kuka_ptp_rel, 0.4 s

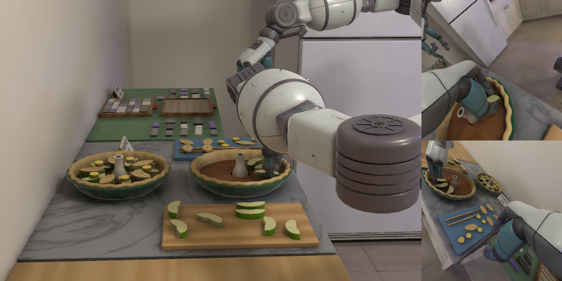R joints 60 108 -29 113 117 -46 -22, 595 -528 144, 0 0 -100, 87 49 0, 27, tips 21 25 153, 22 91 155, 9 55 93. L joints 119 24 -86 102 109 -64 -43, 601 -148 46, 0 0 -100, 44 90 0, 9, tips 21 -37 153, 23 -79 155, 8 -54 84. Torso joints 291. Camera 825 1078 513, -6 -95 -30, -100 6 0

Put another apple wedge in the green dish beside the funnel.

R: GRIP(26.9)
L: PTP_REL {A1 0.59, A2 0.19, A3 0.93, A4 -0.12, A5 0.87, A6 -1.15, A7 -0.14}
L: GRIP(17.5)
L: SET_thumb({thumb_x -0.1, thumb_y 2.8, thumb_z 0.0})
L: SET_index({index_x -0.5, index_y -3.3, index_z 0.0})
L: SET_middle({middle_x 0.1, middle_y 0.9, middle_z 5.7})
